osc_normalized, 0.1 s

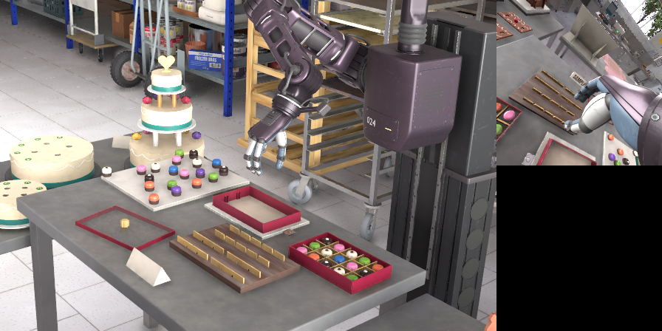R 483 69 187, -1 0 -100, 100 7 -1, 43, tips 13 11 105, 20 65 106, 5 68 105, -8 34 56, -18 33 50. Base. Camera 1372 1408 828, -49 -79 -37, -85 52 3

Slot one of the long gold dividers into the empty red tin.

[0.036, 0.016, -0.114, -0.002, 0.003, 0.028, 0.41, 0.000, 0.017, 0.000, 0.000, -0.026, 0.000, 0.000, -0.024, 0.000, 0.000, 0.000, 0.000, 0.000, 0.000, 0.000, 0.000, 0.000, 0.000]
